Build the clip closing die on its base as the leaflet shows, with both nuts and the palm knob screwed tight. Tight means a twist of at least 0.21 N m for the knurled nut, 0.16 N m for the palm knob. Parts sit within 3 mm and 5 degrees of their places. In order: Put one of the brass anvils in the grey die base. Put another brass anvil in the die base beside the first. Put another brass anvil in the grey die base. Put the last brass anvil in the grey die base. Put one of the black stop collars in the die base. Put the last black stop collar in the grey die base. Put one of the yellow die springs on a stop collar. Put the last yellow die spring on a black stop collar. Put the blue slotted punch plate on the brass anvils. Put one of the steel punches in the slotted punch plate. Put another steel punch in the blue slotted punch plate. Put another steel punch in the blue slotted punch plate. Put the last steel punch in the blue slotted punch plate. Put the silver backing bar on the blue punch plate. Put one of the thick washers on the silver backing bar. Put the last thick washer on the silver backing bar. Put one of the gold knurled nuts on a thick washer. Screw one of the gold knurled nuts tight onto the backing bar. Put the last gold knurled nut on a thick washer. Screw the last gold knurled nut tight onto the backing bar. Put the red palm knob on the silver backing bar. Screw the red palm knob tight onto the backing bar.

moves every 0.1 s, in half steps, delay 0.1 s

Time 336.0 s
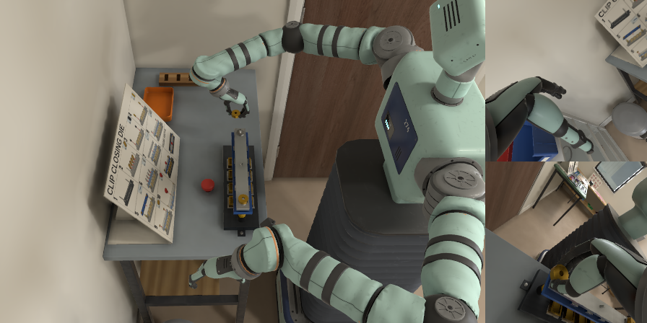C552 R508757496501600502600499493021t514520604i521554605m506554605e548696522 L500718339500600500600500504080t513510603i518411604m503410605e583655299

R519510464496474501500e493502487
R518514468e498506490
R514510477498498502500
R509504492
R504498499
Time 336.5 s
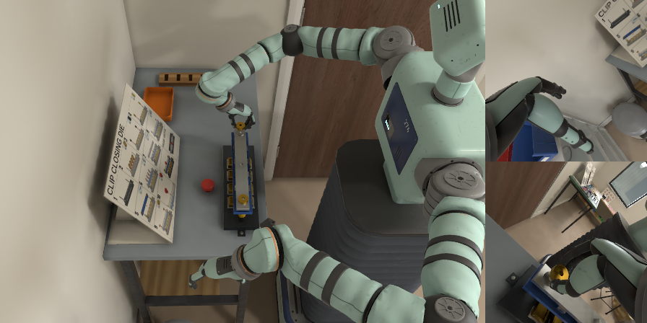C552 R512760489500600501600500505021t514520604i521554605m506554605e548698521 L500718339500600500600500504080t513510603i518411604m503410605e583655299

hold
hold
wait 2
R503498504
hold
hold
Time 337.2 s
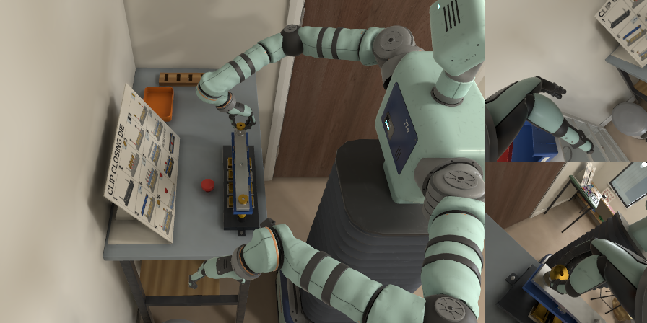C552 R512760489500600500600500505021t514520604i521554605m506554605e548698521 L500718339500600500600500504080t513510603i518411604m503410605e583655299

hold
R504500497
R503504495498500500500
R502508498
R502508500
R502502502
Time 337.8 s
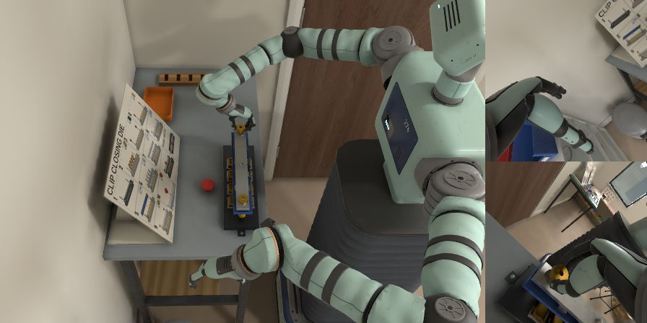C552 R512762488500600500600500505021t514520604i521554605m506554605e548699520 L500718339500600500600500504080t513510603i518411604m503410605e583655299

Rt501521493i497487496m499494498
hold
hold
R502502500
R504504499
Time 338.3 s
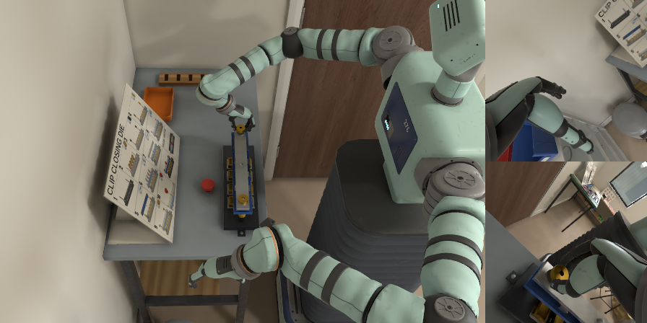C552 R511763489500600500600500505021t514521604i520555606m505554605e548700520 L499718339500600500600500504080t513510603i518411604m503410605e583655299

R504502499
hold
R504498499
hold
R504498499500506500500
R504498499500544500500t501519494i498488496m501495498
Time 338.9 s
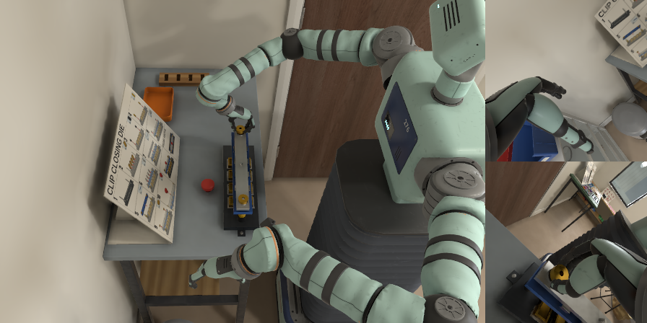C552 R511763489500600500600500503021t514520604i520555606m505553605e548700520 L500718339500600500600500504080t513510603i518411604m503410605e583655299

R502498500500586500500
R502498500500606500500
R502498500500608500500
R502498502498608500500
R500498502498608500500t503518495i498489497m499496499
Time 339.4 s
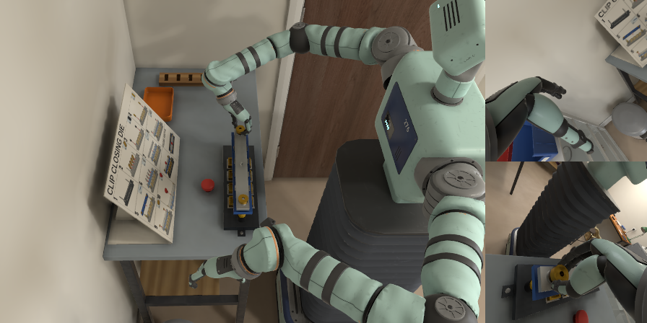C552 R511764488500600500562500422021t511520604i520554605m506554605e558702532 L500718339500600500600500504080t513510603i518411604m503410605e583655299

R500498502500608500500
R500498502500608500500
R501498504498608502500m500494498
R501498504500608502500
R503500506500602502500
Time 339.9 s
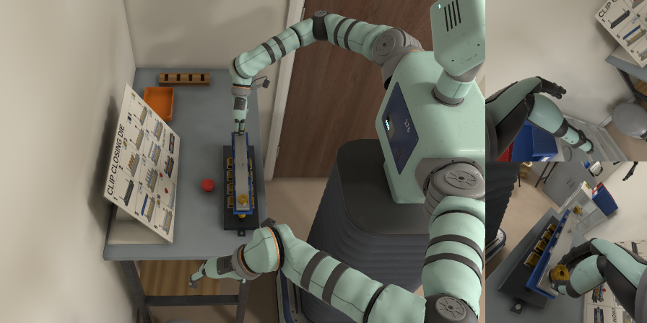C552 R511764489501600501465501406021t512521604i520555606m505555605e576699547 L500718339500600500600500504080t513510603i518411604m503410605e582655299

R505500503498596502500
R507500503498596500500e534520510
R507500503500600500500
R505500503500604502500
R505498503500608502500
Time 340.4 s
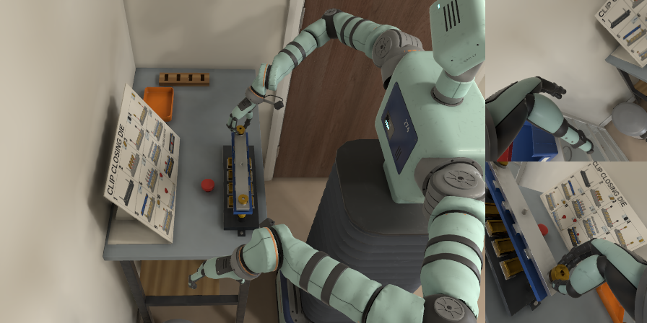C552 R511764489501600499404501473021t512522604i520555606m505555605e584705548 L499718339500600500600500504080t513510603i518411604m503410605e582655299

R505498503502610502500
R505500503502610502500
R507498503502610500500
R506498501502608500500
R506498501504578499500i498486495
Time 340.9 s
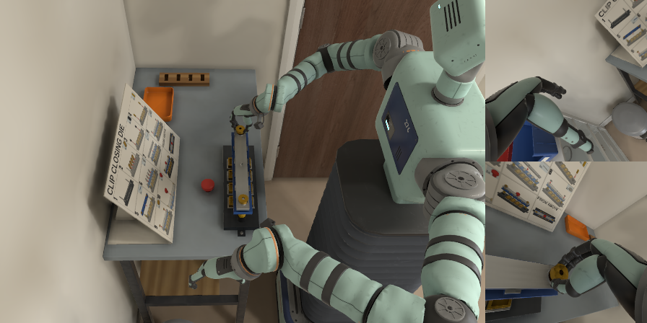C552 R511764489500600498428501569021t514521604i520556606m506555605e580729528 L499718339500600500600500504080t513510603i518411604m503410605e582655299

R506498501504534499500
hold
R504498501502502500500
R504498501
Rt501515496i498487496
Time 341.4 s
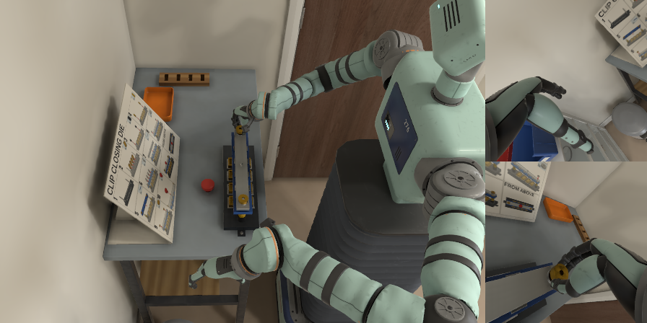C552 R511764489500600500439500579021t514521604i520556606m506554605e580734522 L499718339500600500600500504080t513510603i518411604m503410605e583655299

Rt501507498i499494498m500497499
R504498499t500499500i499500500m500501500
R504496499500496498500i500501500
R502496498500492498500t500499500i500501500m500501500
R502496498500466500500t500498500i500501500m500502500
R502498498500428500500t500496500i500502500m500503500
R502498500500404500500t500495500i499506499m500507499
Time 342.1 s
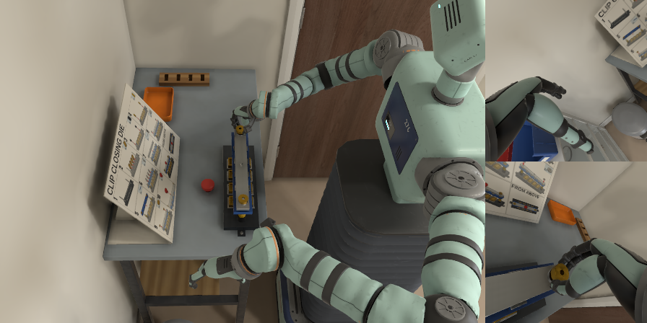C552 R511764489500600500425500566027t514519604i520559606m505558606e580726531 L500718339500600500600500504080t513510603i518411604m503410605e582655299

R502496502498396500500t499497500i499506499m500507499
R502496502498396500500i500503499m500504499
R502496500498396500500m500501500
R502496500498396498500i500499500m500499500
R502496502496398499500
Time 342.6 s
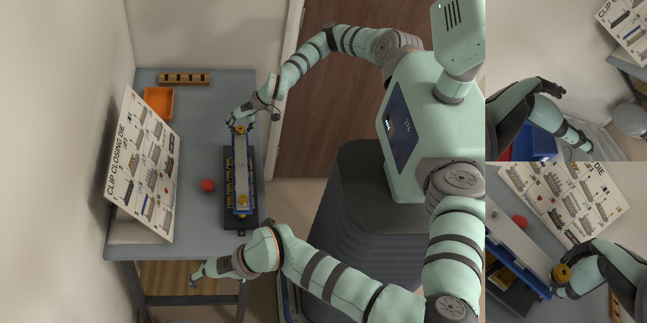C552 R512764488501600501403501475036t513515604i520564605m505564605e583704549 L500718339500600500600500504080t513510603i518411604m503410605e582655299

R501494504496402501500
R497494505498406500500
R496496503498406500500
R500494498498400500500
R501494496496396499500
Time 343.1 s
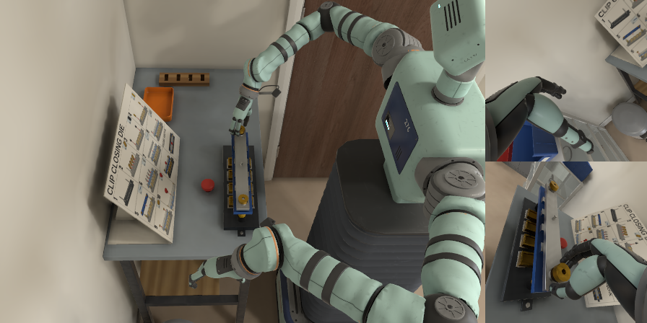C552 R511764490500600501461501408036t513515604i520564605m505564605e575697547 L499718339500600500600500504080t513510603i518411604m503410605e582655299

R502496498498396498500
R502496498500396498500
R503496495500394498500
R501494496500394500500
R502496498502396500500
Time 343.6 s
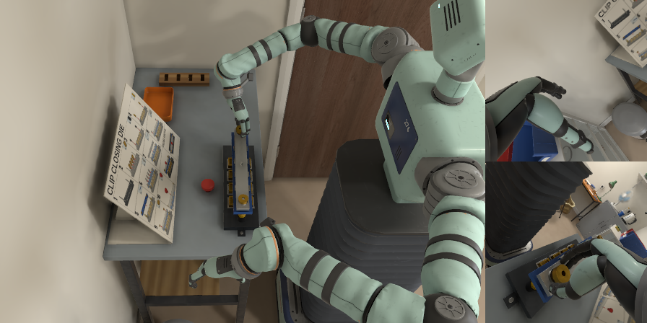C552 R511764489500600499555499417036t513515604i520564605m505564605e559701533 L499718339500600500600500504080t513510603i518411604m503410605e582655299

R504496499502396500500
R504496499502394500500
R502496500502394500500
R502496500502396500500
R502496500502412500500
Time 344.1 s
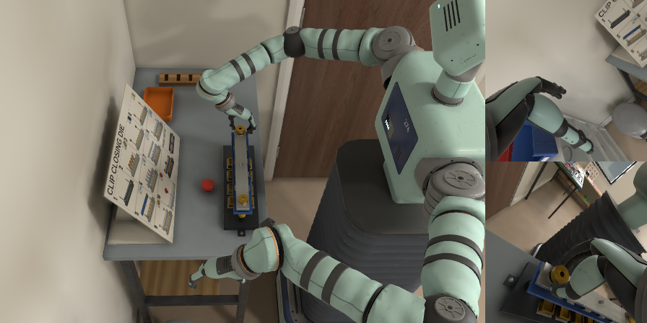C552 R511764489500600499600500499036t513515604i520564605m505564605e548700519 L500718339500600500600500504080t513510603i518411604m503410605e583655299

R502498500502450502500
hold
hold
R500496502t500501500i500499500
Rt500504500i500496500m500496500
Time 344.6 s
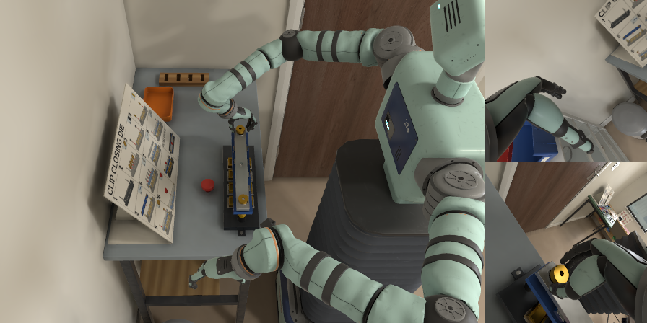C552 R511764489500600500595500530036t513515604i520563605m505564605e547700518 L500718339500600500600500504080t513510603i518411604m503410605e583655299

Ri500496500
R502498500500502500500t500504500i500496500m500496500
Rt500503500i500496500m500496500
R502496502500502500500t500503500i500496500m500496500
R502496502500506500500t500501500i500501500m500496500
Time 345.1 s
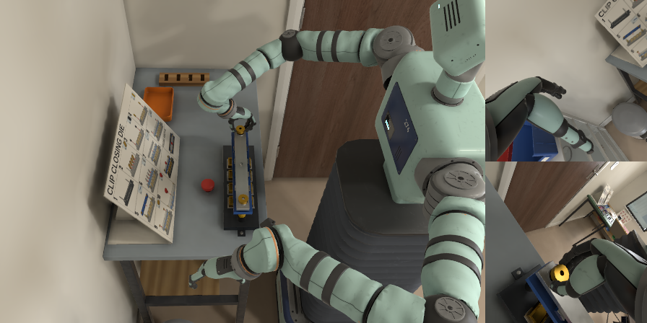C552 R511763489500600500596500529026t513519604i520558605m505558605e547700518 L500718339500600500600500504080t513510603i518411604m503410605e583655299

R500498502500518500500t500499500i500499500m500501500
R500498502500552500500t500506499i500496499m500498499
R502498502500586500500t501512497i499493498m500495498
R502498502498600500500t501510498i499495499
R502498502498602500500t502511498i499495499
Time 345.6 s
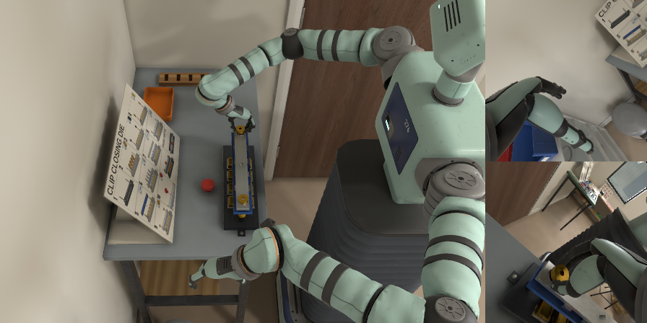C552 R511764489500600500598500482023t512521604i520556605m505556604e550700523 L499718339500600500600500504080t513510603i518411604m503410605e583655299

R504496501500602500500t503512497i499494499m500495499
R504496501500602500500t503514496i499493498
R502498502498604500500t503516496i499493498m499494498
R504498501498604500500e563496563
R504498501498602500500t503515496i499492498
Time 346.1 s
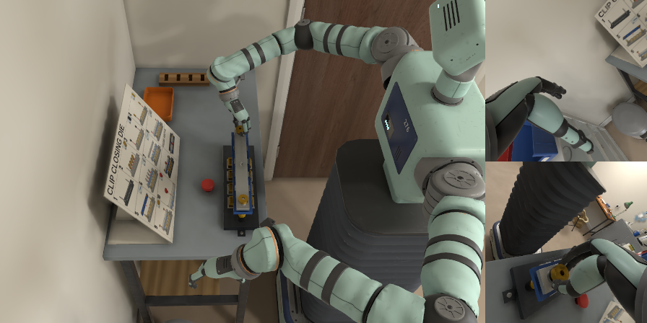C552 R511764489500600501540500408022t512522604i520556605m505556605e564701539 L499718339500600500600500504080t513510603i518411604m503410605e583655299

R504498501498602500500m500494498
R504498501500602502500
R502498502500602502500
R504498501498598500500
R506498499498592500500e529502515
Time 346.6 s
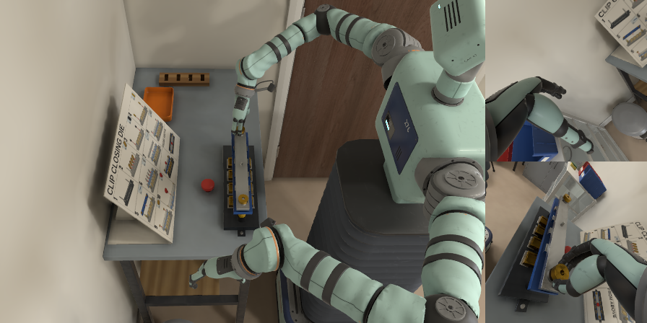C552 R511764489501600501447501415021t512523604i520557605m505556605e578694550 L500718339500600500600500504080t513510603i518411604m503410605e582655299

R506500497498592500500e533542504
R504498497500598502500
R504498499500602502500
R502498500500604502500
R502498498502606502500
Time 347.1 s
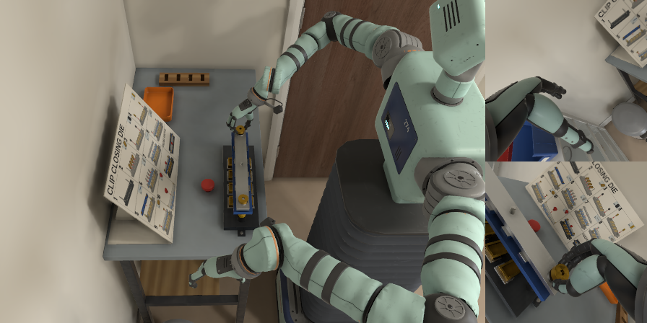C552 R511764489502600499401501490021t512523604i520557605m505556605e582709546 L500718339500600500600500504080t513510603i518411604m503410605e582655299

R502498498502604502500
R502498500502604502500
R502498500502602502500
R502498500504572499500
R502498500504530499500
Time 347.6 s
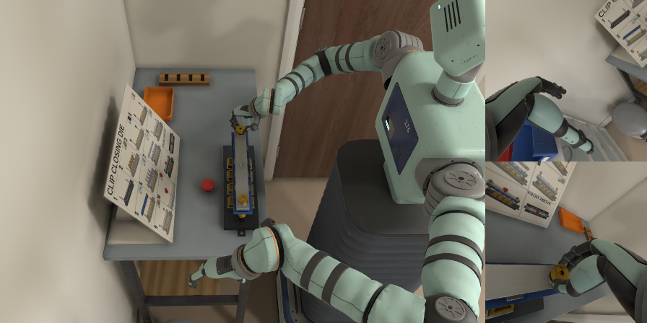C552 R511764489500600498434501575021t512522604i520556605m505555604e578731525 L499718339500600500600500504080t513510603i518411604m503410605e582656299

Rt504515496m500495498
hold
Rt504511497i499494498m500496499
R500496500t501505499i499497500m500498500
Rt499500500i500501500m500501500
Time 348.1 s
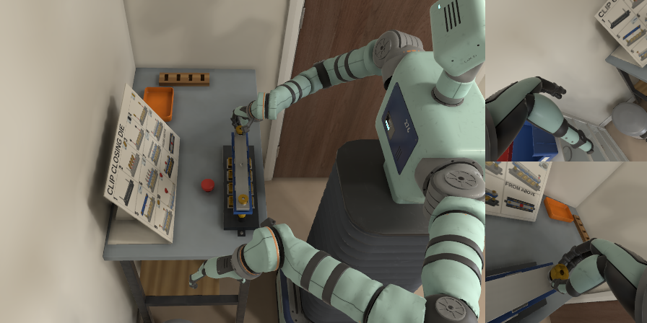C552 R511764489500600500439500579022t513522604i520557605m505556605e577732523 L500718339500600500600500504080t513510603i518411604m503410605e582655299

R500498500500498500500t499499500
R502498502500492500500t500499500i500502500m500502500
R502498502500464500500t500498500i500502500m500502500
R502498502500424500500t500497500i500504500m500504500
R502496502498402500500t500496500m500505500
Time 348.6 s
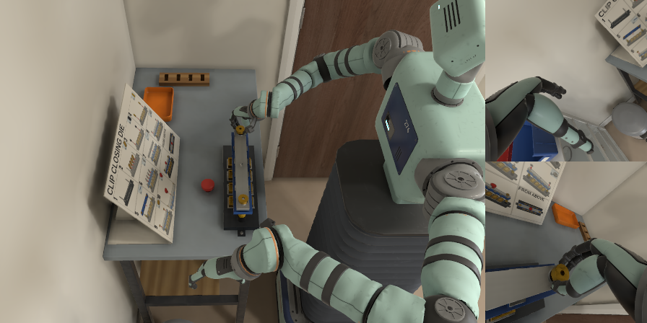C552 R511764489501600501419500558028t512519604i520560605m505559605e578724533 L499718339500600500600500504080t513510603i518411604m503410605e582655299

R502496502498396500500i500503500
R502496502498396500500t501498500
R502496502498394500500m501501500
R502496500496396499500
R502496500496398499500
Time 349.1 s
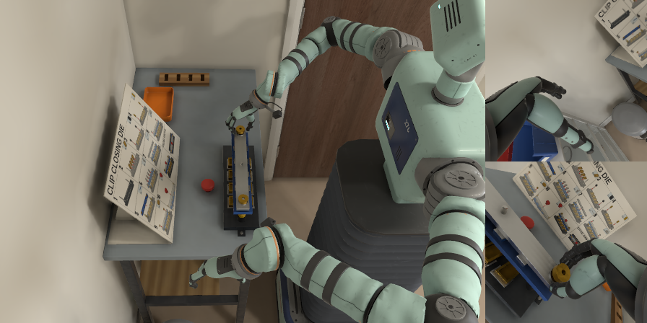C552 R512764489501600501407502464035t513516604i520563605m505563605e582703549 L500718339500600500600500504080t513510603i518411604m503410605e582656299

R500494502496404501500
R497494505498408500500
R499494504498408500500
R500494500496402501500
R502494498496398501500
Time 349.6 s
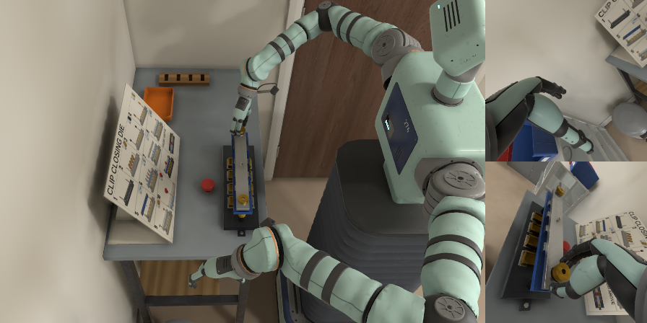C552 R511764490500600501470501404035t513516604i520563605m506563605e575696547 L500718339500600500600500504080t513510603i518411604m503410605e582655299

R501496496498396498500
R501496496500396498500
R502496498500394500500
R502496498500394500500
R502496498502396500500
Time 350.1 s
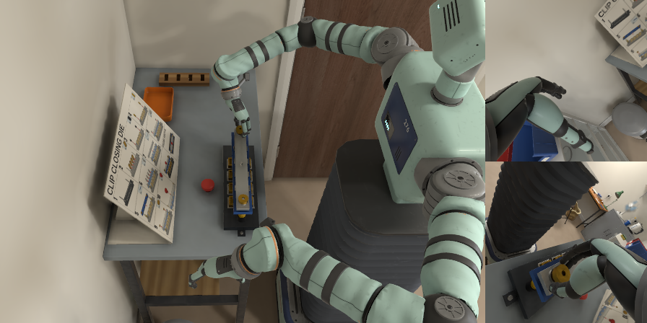C552 R511764489500600499563499423035t513516604i520563605m506563605e558701533 L499718339500600500600500504080t513510603i518411604m503410605e582655299

R502496500502396500500
R502496500502396500500
R502494500502396500500
R502496500502394502500
R502496500502412502500
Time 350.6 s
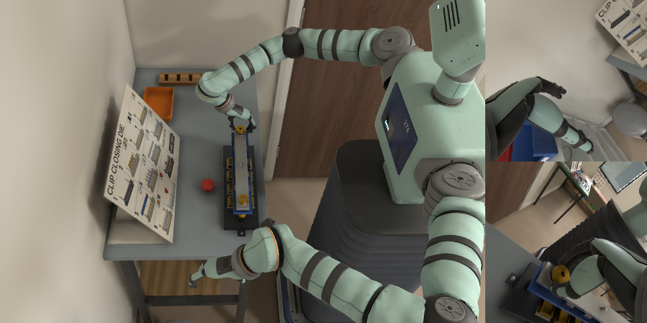C552 R511764489500600499600500510035t513516604i520563605m506563605e548700519 L499718339500600500600500504080t513510603i518411604m503410605e583655299

R502496500502452500500
hold
R502498502500498500500
hold
Rt500504500i500496500m500496500
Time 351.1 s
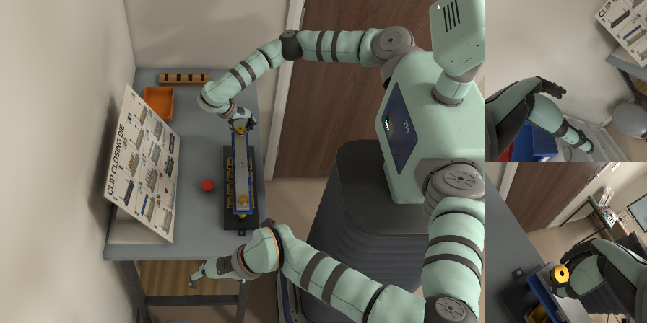C552 R511764489500600500595500531035t513516604i520563605m506563605e547700518 L500718339500600500600500504080t513510603i518411604m503410605e583655299

Rt500505500i500495500
Ri500495500m500496500
R502498502500502500500t500504500i500495500m500496500
Rt500499500i500495500m500496500
Ri500495500m500496500
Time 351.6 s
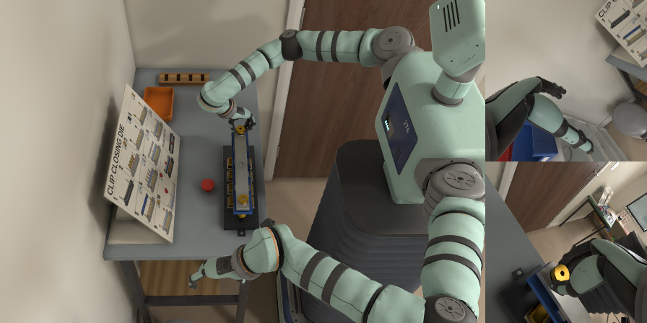C552 R511764489500600500596500530025t513519605i520556606m506557605e547700518 L499718339500600500600500504080t513510603i518411604m503410605e583655299

R502498502500502500500t500502500i500499500m499500500
R502498500500510500500t501510498i499497499m500498499
R500498500500528500500t501517496i499494498m500495498
R502498502500562500500t501519495i499492497m500492497
R504496501500590500500t502517495i499491497
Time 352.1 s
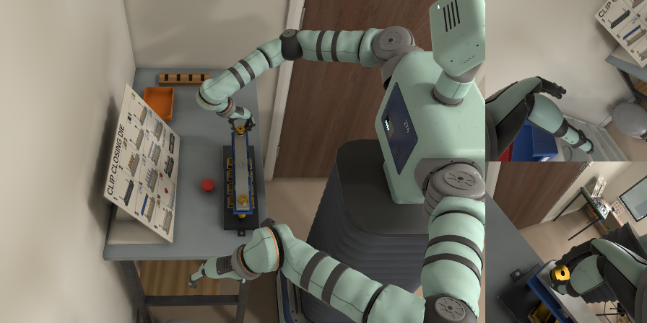C552 R511764489500600500600500505022t512521604i520555605m506556605e548700519 L499718339500600500600500504080t513510603i518411604m503410605e583655299

R502496502500600500500t502517495i498491497m499491497
R502496502498602500500i498491498
R502496502498604500500
R502498500500604500500e555500561
R502498500500602500500
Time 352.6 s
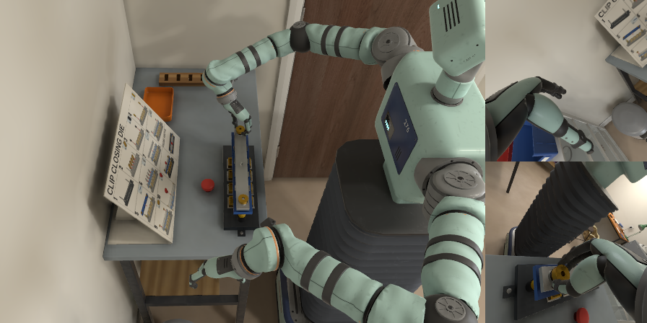C552 R511764489501600500560500420021t512521604i520555605m505556605e558701533 L500718339500600500600500504080t513510603i518411604m503410605e583655299

R502496502500602500500
R502498502498602502500
R500498502498602502500
R503498504500604502500e549468543
R503498504500602502500
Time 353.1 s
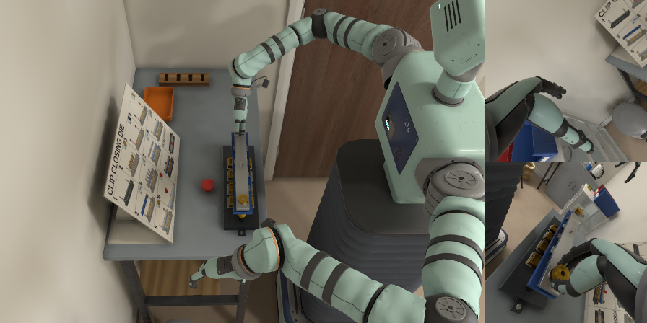C552 R511764489501600501467501405021t513522604i520555606m505556605e574696547 L500718339500600500600500504080t513510603i518411604m503410605e582655299

R503498504498594500500
R504498501498588500500e531514512
R504500501500592500500
R504498501500600502500
R502498502501604504500
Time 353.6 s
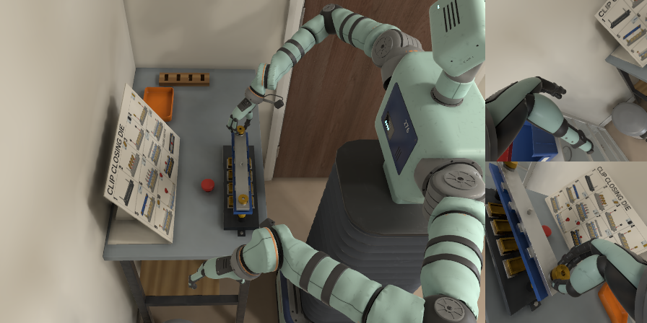C552 R511764489502600499406501467021t512522604i520555606m505557605e582701549 L499718339500600500600500504080t513510603i518411604m503410605e582655299

R502498502502606502500
R502498502502604502500
R502498502502604502500
R502498502502604500500
R502498502504596499500
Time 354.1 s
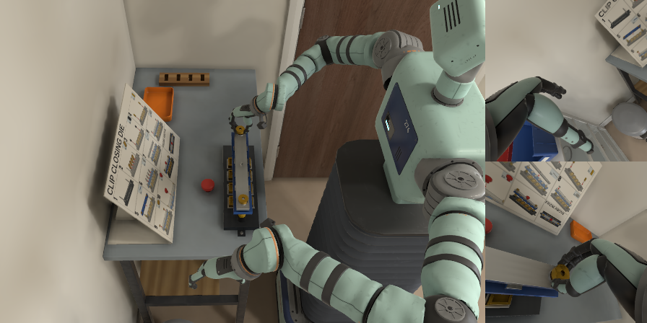C552 R511764489500600498420501561021t514522604i520555606m505556605e578723533 L499718339500600500600500504080t513510603i518411604m503410605e582655299

R504498501504558499500
hold
R504496501502504500500
hold
hold
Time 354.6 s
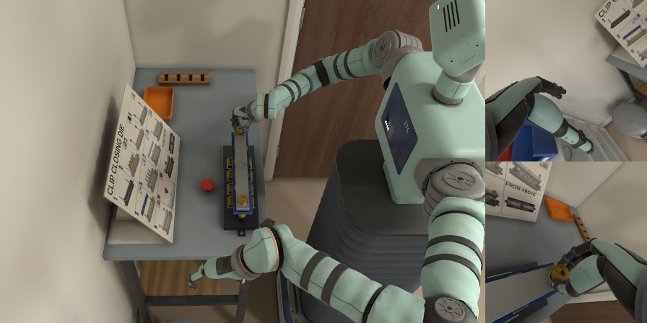C552 R511764489500600499439501579021t514522604i520555606m505556605e577730524 L499718339500600500600500504080t513510603i518411604m503410605e583655299

Rt501513497i499492498m500494498
R502498502500498500500t500504499i499497499m500498499
R502498502500494500500t500499500i500501500m500501500
R502496502500486500500t500499500i500502500
R502498502500452500500t500499500i500502500m500502500
R502498502500416500500t500498500i500502500m500502500
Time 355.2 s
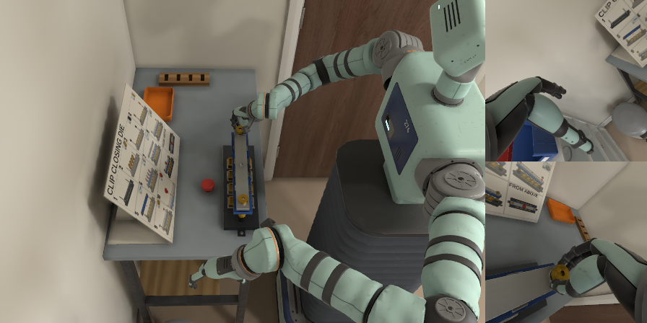C552 R511764489500600499431501573025t514520604i521557606m505558605e577726530 L500718339500600500600500504080t513510603i518411604m503410605e582655299

R502496502500398500500t499495500i500506500m500505500
R502496502498396500500t499495500
R502496502498394500500t499497500e521412563
R502496502498394500500t499500500
R502496500496394501500
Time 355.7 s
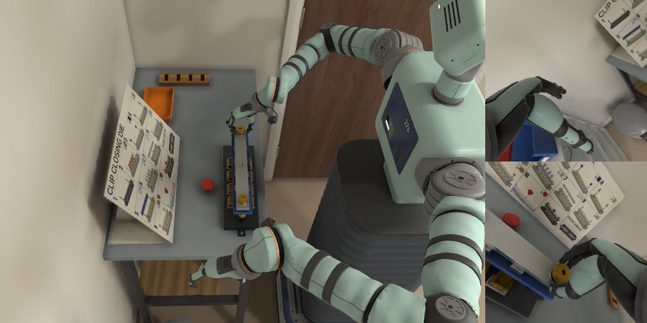C552 R511764489501600501401501487035t513515604i521563606m505563605e582704548 L500718339500600500600500504080t513510603i518411604m503410605e582655299

R502496500496396501500
R499494504498404500500
R497494505498412500500
R498494500498410500500
R502494498498402500500
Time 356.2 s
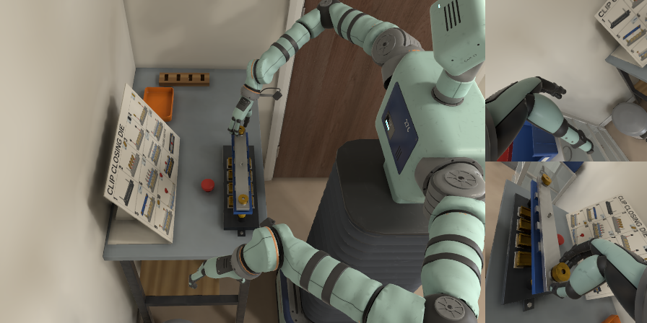C552 R511765490500600501450501413035t512516604i521564606m505563605e575693548 L499718339500600500600500504080t513510603i518411604m503410605e582655299

R504494497498396498500
R504496497498394498500
R501496496498396498500
R501496496500396500500e428506435
R502496498502394500500
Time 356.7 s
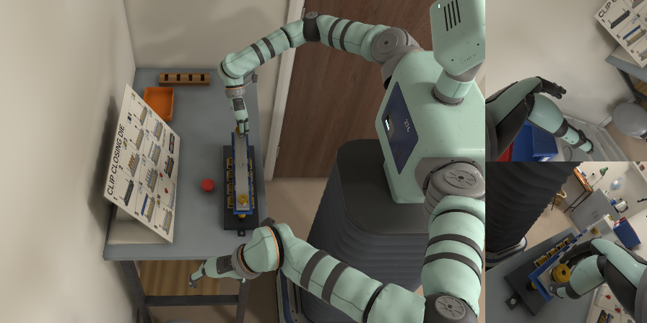C552 R511764489500600499543499410035t512516604i521564606m505563605e560699535 L499718339500600500600500504080t513510603i518411604m503410605e582655299

R502496500502394500500
R502496500502394500500
R502496500502394500500
R502496500502396500500e466490450
R502496498500396502500
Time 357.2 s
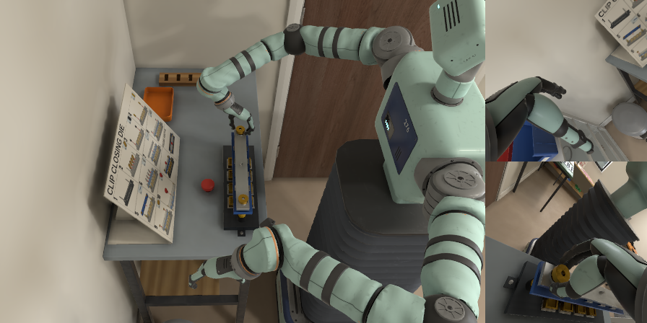C552 R511764489500600499599500486035t512516604i521564606m505563605e548698520 L500718339500600500600500504080t513510603i518411604m503410605e583655299

R502496500502422500500
R502496500502464500500
hold
hold
R502498502t500501500i499497499
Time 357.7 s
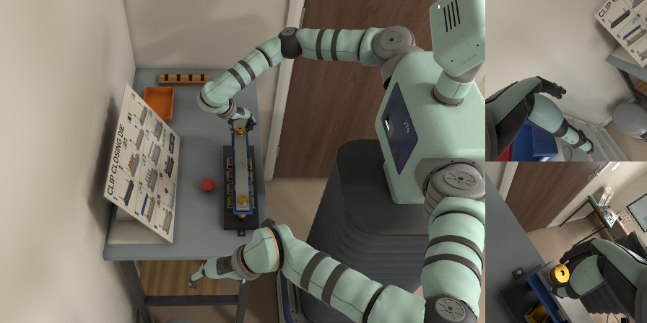C552 R511764489500600500595500530035t512516604i521564606m505563605e546698517 L500718339500600500600500504080t513510603i518411604m503410605e583655299

Rt500505500i499493499m500495500
hold
R504498501t500505500i500496500m500495500
Rt500504500m500495500
R502496502500502500500t500499500i500502500m500495500
